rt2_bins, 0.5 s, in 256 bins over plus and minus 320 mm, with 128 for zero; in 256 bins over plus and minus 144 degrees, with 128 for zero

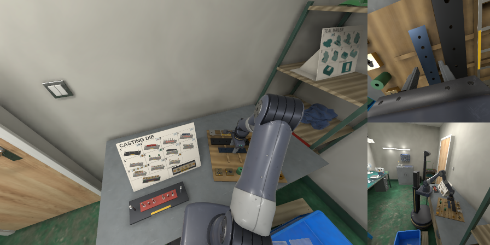R 537 -95 53, 0 0 -100, 99 14 0, 52. Base. Head 9 45. Camera 21 166 765, 70 11 -71, 16 -99 0

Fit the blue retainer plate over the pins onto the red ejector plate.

0 128 128 121 128 128 128 135 128 128 128 128 128
